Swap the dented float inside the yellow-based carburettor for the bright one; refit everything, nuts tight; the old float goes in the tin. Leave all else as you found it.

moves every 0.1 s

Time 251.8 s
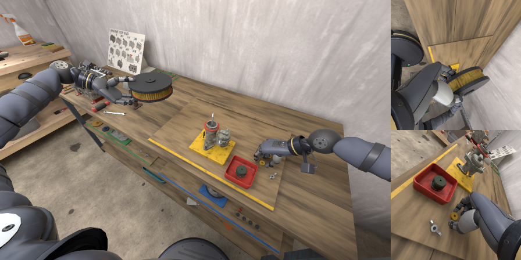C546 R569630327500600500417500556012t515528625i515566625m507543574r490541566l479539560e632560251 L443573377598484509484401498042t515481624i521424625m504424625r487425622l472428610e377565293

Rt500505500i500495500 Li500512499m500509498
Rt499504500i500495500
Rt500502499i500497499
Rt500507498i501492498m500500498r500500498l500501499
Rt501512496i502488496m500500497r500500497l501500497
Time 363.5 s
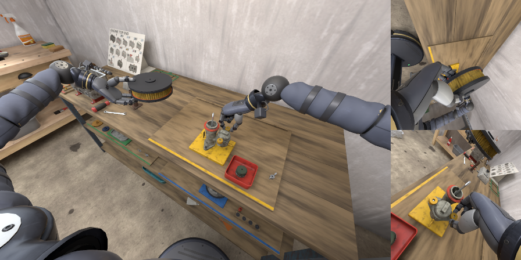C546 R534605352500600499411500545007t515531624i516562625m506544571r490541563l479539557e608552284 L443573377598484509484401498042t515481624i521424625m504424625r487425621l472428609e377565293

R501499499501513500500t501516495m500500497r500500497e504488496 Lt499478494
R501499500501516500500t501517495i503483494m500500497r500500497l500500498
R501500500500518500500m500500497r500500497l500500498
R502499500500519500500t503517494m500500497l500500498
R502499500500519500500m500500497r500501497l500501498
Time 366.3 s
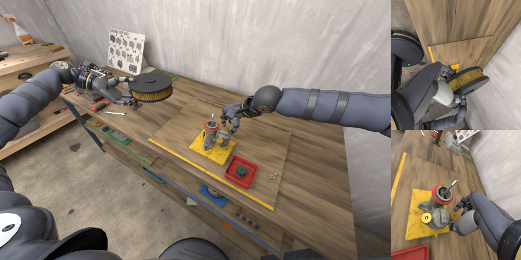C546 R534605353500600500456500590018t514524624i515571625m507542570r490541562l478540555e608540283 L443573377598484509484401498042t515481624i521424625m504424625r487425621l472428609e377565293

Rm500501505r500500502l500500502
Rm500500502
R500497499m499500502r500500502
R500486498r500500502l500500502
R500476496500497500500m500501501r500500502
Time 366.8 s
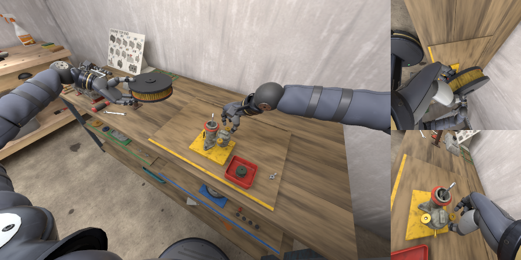C546 R534602352500600500455500589020t515522625i515571625m506543574r490541565l478539558e608539283 L443573377598484509484401498042t515481624i521424625m504424625r487425621l472428609e377565292

R499478490500487500500e507493492
R498486483500477500500r500499501l501500501e511500490
R498494480500471500500e511508492
R496497480500470501500e509513495
R493499482500470501500
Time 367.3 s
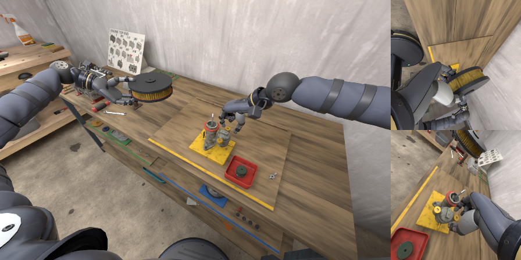C546 R532596344500600500424500565020t515522625i515571625m507544574r490540566l479539559e612540279 L443573377598484509484401498042t515481624i521424625m504424625r487425621l472428609e377565293

R489500483500469500500
R486502485500470500500
R485503488500472500500
R487503491500477500500
R491502493500484500500e491504508
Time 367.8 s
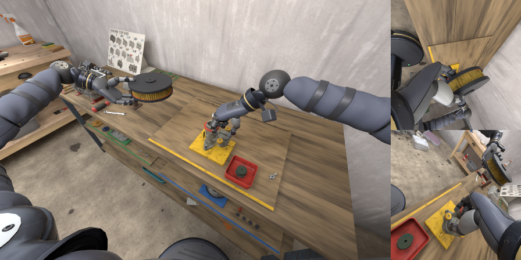C546 R525597337500600500401500517020t515522625i515571625m507544574r490540566l479539559e609549283 L443573377598484509484401498042t515481624i521424625m504424625r487425621l472428609e377565292

R496501496500492500500e495499504
Re500500500
hold
hold
hold
hold
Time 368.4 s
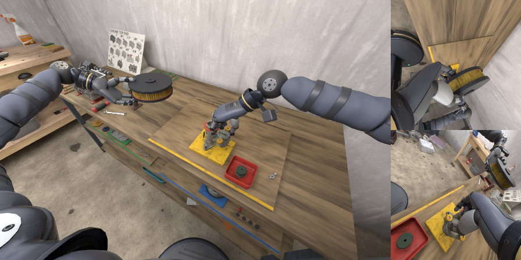C546 R524598337500600500401500513020t515522625i515571625m507544574r490540566l479539559e608549284 L443573377598484509484401498042t515481624i521424625m504424625r487425621l472428609e377565293

hold
hold
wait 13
R499509499
R498518499
R499520499
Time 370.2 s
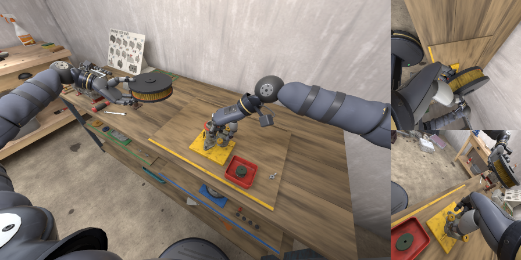C546 R524603337500600500401500513020t515522625i515571625m507544574r490540566l479539559e608551285 L443573377598484509484401498042t515481624i521424625m504424625r487425621l472428609e377565293

R500515500
R500508500
hold
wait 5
Rt500506500i500496500
Ri500495500
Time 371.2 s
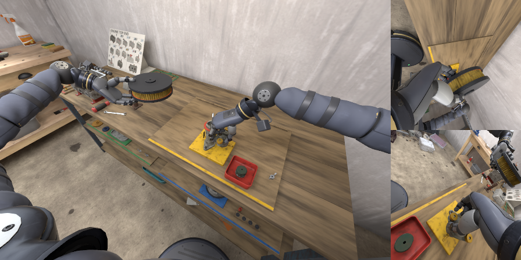C546 R524606337500600500401500513018t515524625i515570625m507544574r490540566l479539559e608554285 L443573377598484509484401498042t515481624i521424625m504424625r487425621l472428609e377565293

Rt500506500i500495500
Rt500506500i500495500
Rt500505500i500495500
Rt500503500i500495500
R500500499t500503499i500498499
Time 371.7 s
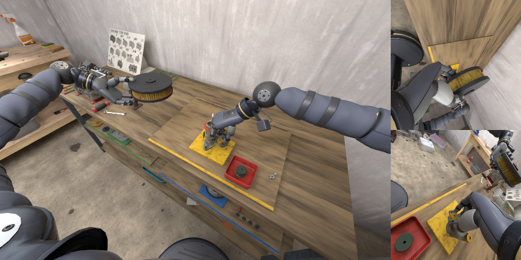C546 R524606337500600500401500513008t515530625i515564625m507544574r490540566l479539559e608553285 L443573377598484509484401498042t515481624i521424625m504424625r487425621l472428609e377565293

Rt501510497i501492497m500500499r500500499l500500499
Rt502517494i503486495m500500497r500500497l500500497
Rt502520493i503482494
Rm500500497r500500497l501501497
R500499499500504500500m500500497r500500497l501501498
R500499499500509500500m500500497l501501498
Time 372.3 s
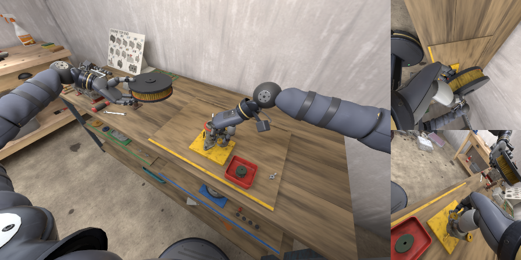C546 R524606337500600500401500517006t515532624i515563625m507544570r490540561l479540555e608553285 L443573377598484509484401498042t515481624i521424625m504424625r487425621l472428609e377565292

R500499499500513500500m500500497r500500497l500500498
R500499499500516500500e505488495
R500499500500518500500m500500497r500501497l500500498
R500499500500518500500
R500499500501519500500t506518494m500500497r500501498l500501498
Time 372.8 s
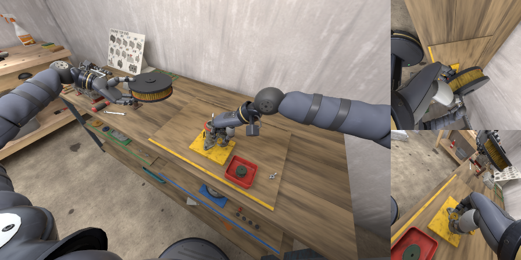C546 R524606337500600499410500543006t512532624i516562625m507544566r490541558l479540553e611548282 L443573377598484509484401498042t515481624i521424625m504424625r487425621l472428609e377565293

R500499500501519500500e500482497
R501499500500518500500t507519494m500501497r500501499
R501499500500517500500
R501499500500514500500
R501499500500510500500r499501499
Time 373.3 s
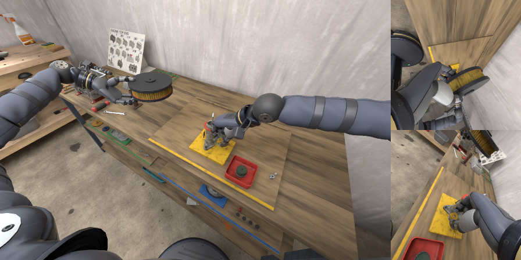C546 R524605337500600500428500569007t512532624i516562625m507545563r490542557l478541551e610541281 L443573377598484509484401498042t515481624i521424625m504424625r487425621l472428609e377565293

Ll501501500
R501499500500502500500
hold
Rt508519493r500501500l500501500 Ll500501500
hold
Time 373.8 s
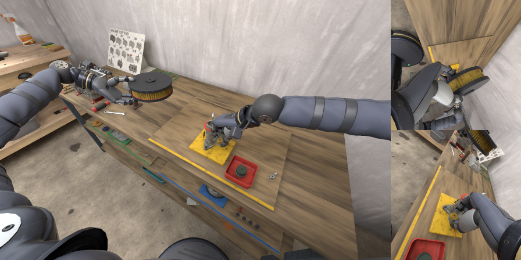C546 R524605337500600500430500571007t513532624i516562625m507545563r490543556l478542551e610541281 L443573377598484509484401498042t515481624i521424625m504424625r487425621l472428609e377565293

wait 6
Ll500501500
hold
hold
Rt508519494
hold
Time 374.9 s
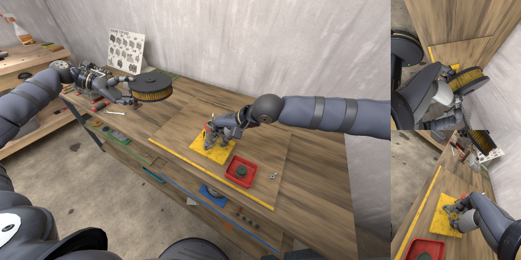C546 R524605337500600500430500571007t514532624i516562625m507545563r490543556l478542551e610541281 L443573377598484509484401498042t515481624i521424625m504424625r487425621l472428609e377565293

hold
R500499499
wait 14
Rt509520493i502484494
hold
hold
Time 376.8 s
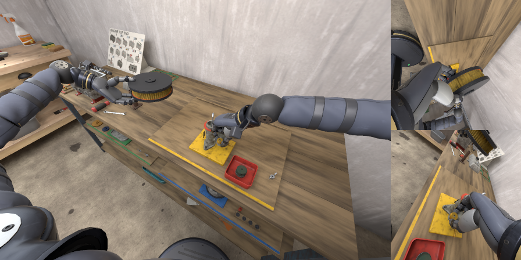C546 R524605337500600500430500571007t515532624i516562625m507545563r490543556l478542551e610541281 L443573377598484509484401498042t515481624i521424625m504424625r487425621l472428609e377565292

hold
Lt500478494
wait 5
Rt506520494i502484495
Lt499478495
hold
hold
Rt506516494i502486495 Lr501503500
